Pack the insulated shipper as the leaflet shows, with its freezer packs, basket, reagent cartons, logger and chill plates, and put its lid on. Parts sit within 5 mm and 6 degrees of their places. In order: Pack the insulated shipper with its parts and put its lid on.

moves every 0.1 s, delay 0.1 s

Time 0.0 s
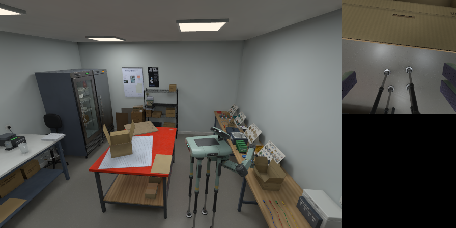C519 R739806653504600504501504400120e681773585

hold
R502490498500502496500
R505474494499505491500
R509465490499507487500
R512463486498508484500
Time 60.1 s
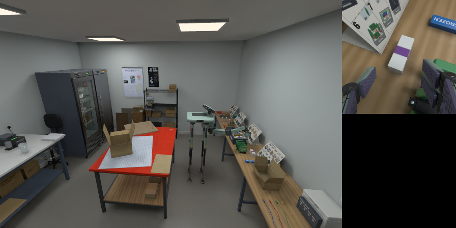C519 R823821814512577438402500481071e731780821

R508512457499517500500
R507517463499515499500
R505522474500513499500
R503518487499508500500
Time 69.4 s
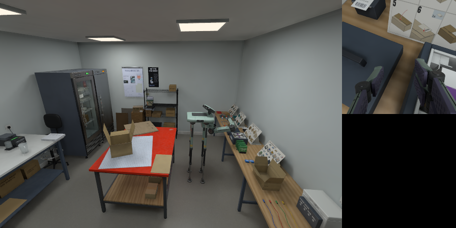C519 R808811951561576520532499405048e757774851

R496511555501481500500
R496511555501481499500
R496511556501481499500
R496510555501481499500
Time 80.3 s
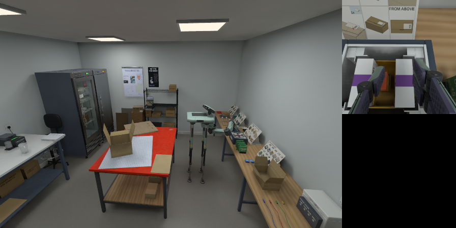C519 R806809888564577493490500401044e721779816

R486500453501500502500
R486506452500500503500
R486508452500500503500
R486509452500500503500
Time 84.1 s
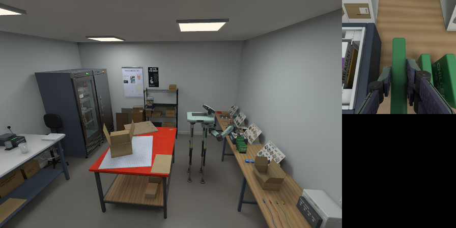C519 R795809852558581494490501401022e692791805

R506456524e524471509
R508465532
R510473540
R511482545
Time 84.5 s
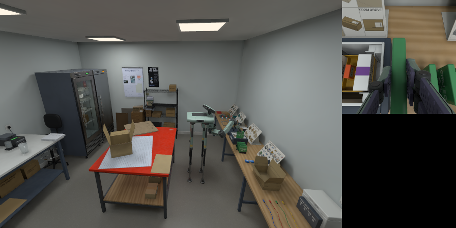C519 R798793866558581494490500401022e704777810

R511490547
R511496549e540487520
R512498551e547495522
R512500549e544495524
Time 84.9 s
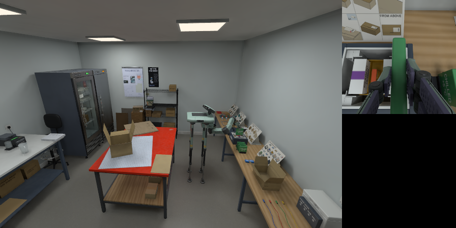C519 R803791887558581494489500401022e721770819

R511500548e545499527
R511500549e542498530
R512501550e535491534
R511502549e531490535
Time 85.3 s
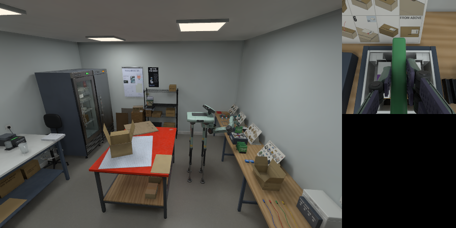C519 R809791909558581494489500401022e739768833

R511506549e537504536
R509512539e531511529
R506519526
R502515513
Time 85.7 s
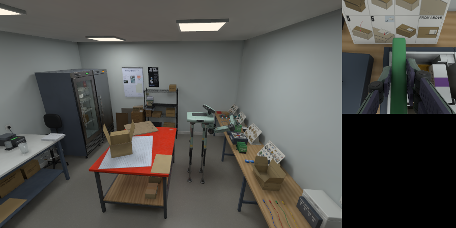C519 R812797926558581493489500401022e751770846

R500507504
hold
hold
hold
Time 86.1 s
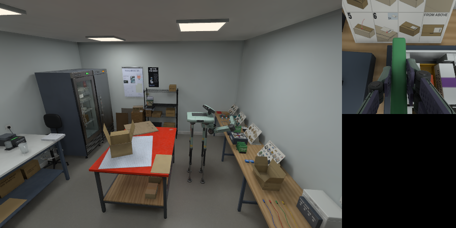C519 R813799927558581494490500401022e752770846

R499505499
R499510498501500500500
R499511498
R499509499
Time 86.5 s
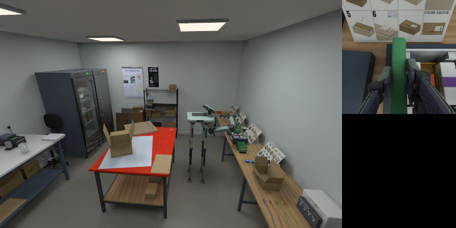C519 R812802926558581495490501401022e752772844

R500507501
R500506502
R500507502
R500509500
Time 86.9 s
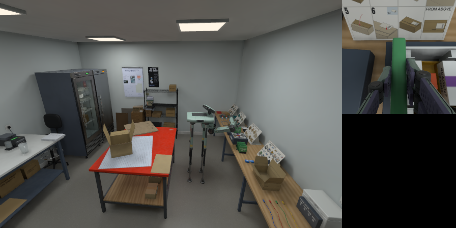C519 R812806927558581494489501401022e752774844

R500515500
R499522499
R499528499
R500531500
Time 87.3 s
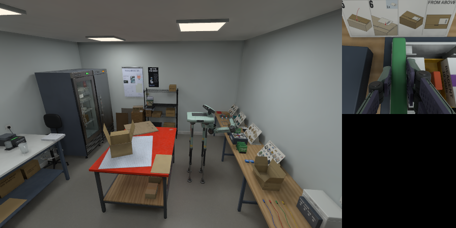C519 R812815926558581495490501401022e753778843

R500529500
R499524500
R499515500
R499509500
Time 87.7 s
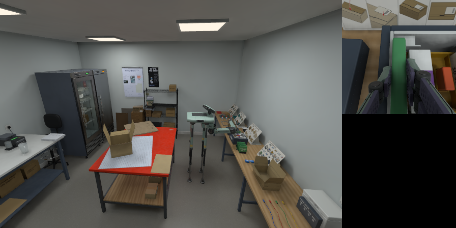C519 R812826926559581495489501401022e754782842

R499504500
hold
hold
hold
R500500500500500500510
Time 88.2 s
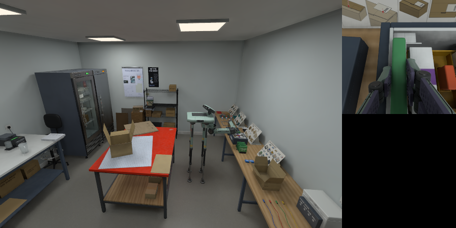C519 R812827926559581495490501401022e754783842

hold
hold
hold
R500493500
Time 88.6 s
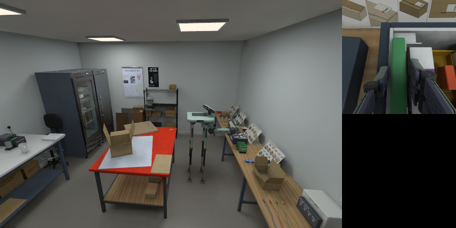C519 R812827926559581495490501401032e754783842

R500479500
R499465495500500500512
R497458487499500499500
R495460474499500498500
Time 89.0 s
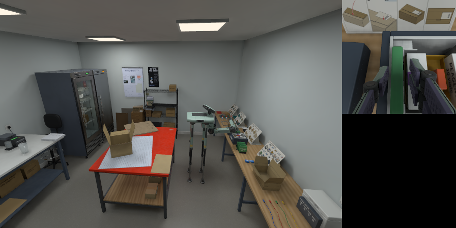C519 R812814924559580494490501401038e751777841

R492472461500500498500
R490486451500500498500e468509463
R489496446499500498500
R489502446
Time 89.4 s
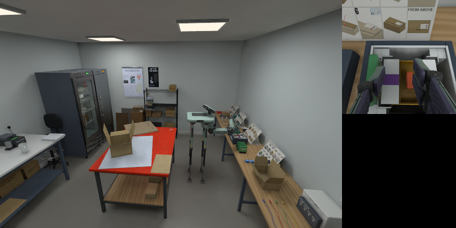C519 R808806904562578494490501401044e737779826

R489505447500500499500
R489506447
R489506447
R488507446
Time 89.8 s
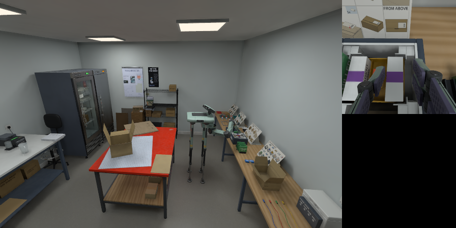C519 R803808881563578495490501400044e718789812

R488507446499500501500
R488506448499500502500
R488506446500501503500
R489506446e465522493
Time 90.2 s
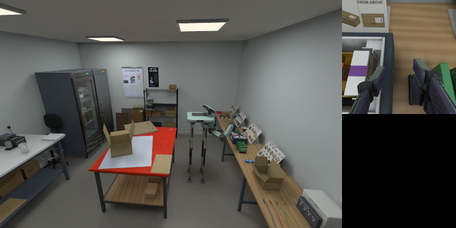C519 R798811858561579495490501400044e699798805

R489506446500500502500
R490506453499500502500
R491504463
R495503478500500501500
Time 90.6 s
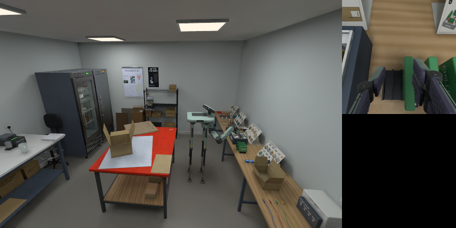C519 R793813838559580495490500400044e686806803

R498501491
hold
hold
hold
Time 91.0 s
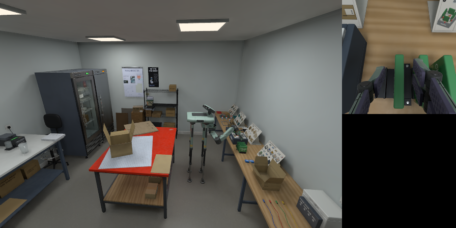C519 R793813835559581495491500400044e685807803

R501516500
R501532500500501500500
R501537500
R500533500
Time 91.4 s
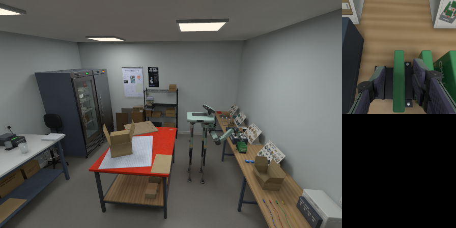C519 R793824835559581494490500401044e683813803

R500527500
R500519500
R499510501
hold
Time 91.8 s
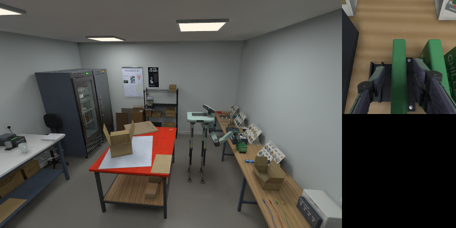C519 R793833835559580494490500401044e681819804

R500500500
hold
R500500500500500501466
hold
hold
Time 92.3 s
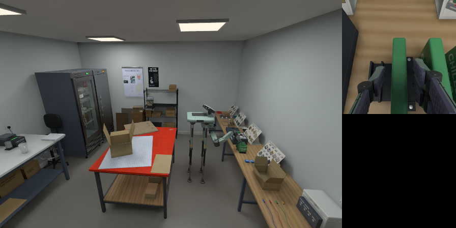C519 R793833835558581494490500401042e681818804

hold
hold
hold
hold
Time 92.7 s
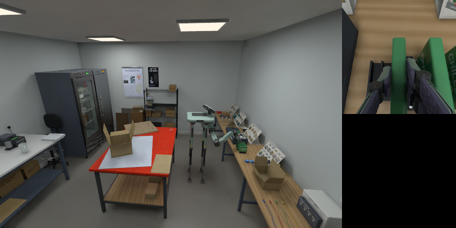C519 R793833835558581494490500401022e682818804

hold
R500497500
R500486500
R501472500
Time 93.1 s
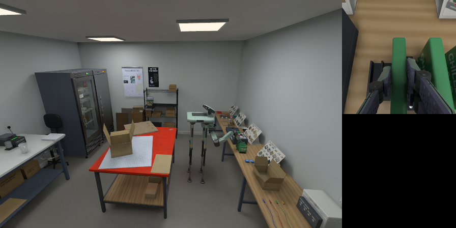C519 R793832835558581494490500401022e682817804

R501458502
R502449506
R505448515
R508455524
